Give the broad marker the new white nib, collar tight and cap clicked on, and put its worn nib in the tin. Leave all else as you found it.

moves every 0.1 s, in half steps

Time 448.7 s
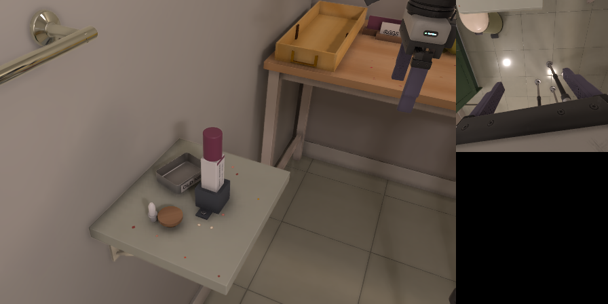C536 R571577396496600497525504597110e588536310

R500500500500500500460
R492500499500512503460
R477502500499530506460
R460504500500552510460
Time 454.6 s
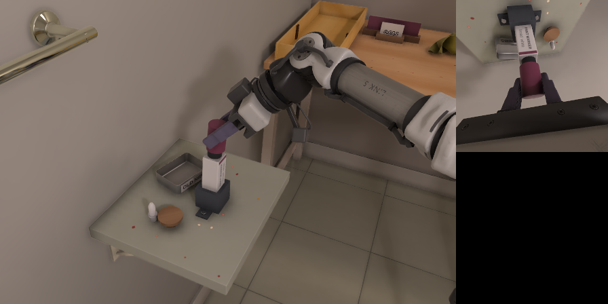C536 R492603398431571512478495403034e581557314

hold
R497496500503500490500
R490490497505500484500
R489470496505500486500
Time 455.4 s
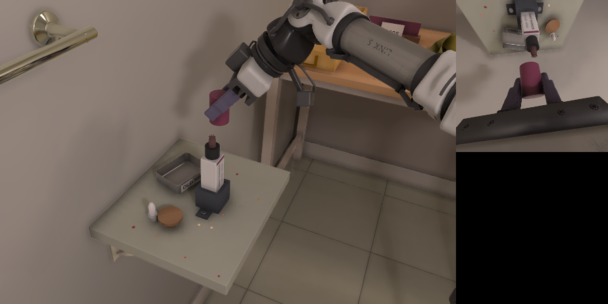C536 R495588401437576515477500403034e581549316

R548550539500504500500
R545592536500504500500
R540600532e491550504
R538602529500504500500e490556507
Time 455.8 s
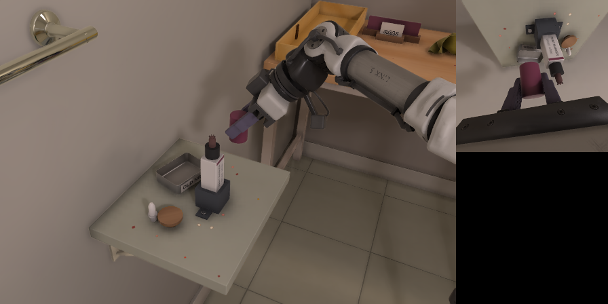C536 R504606408437576517474500403034e579555317

R536602528e490558513
R535600529
R535598529502502499500
R526584521
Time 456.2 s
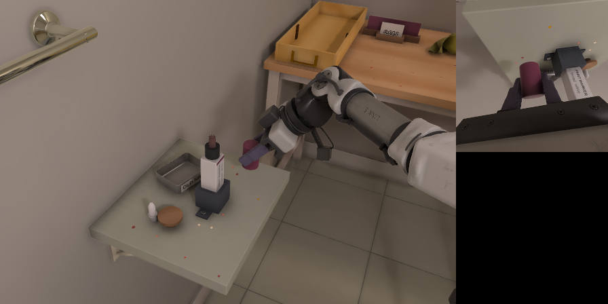C536 R510627414437576518473500404034e577567320

R516568511500502500500
R506548505
R504534502500500500514
hold
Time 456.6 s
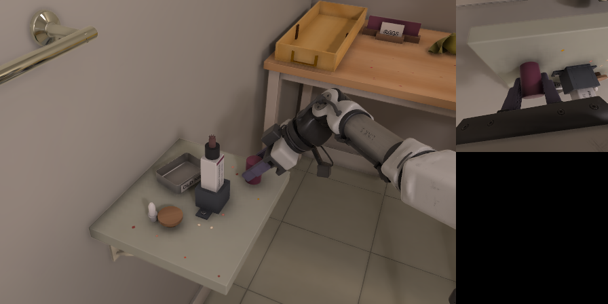C536 R512637415437576518472500404034e577573321

R500506500
hold
hold
hold
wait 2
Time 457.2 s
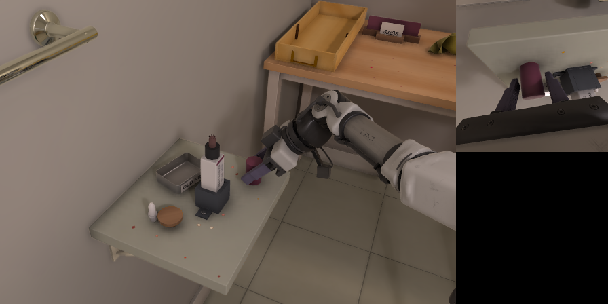C536 R512637415437576518473500404048e577574322

R508484497
R517468492
R525444486499500496500
R525426481497500490494e509454478
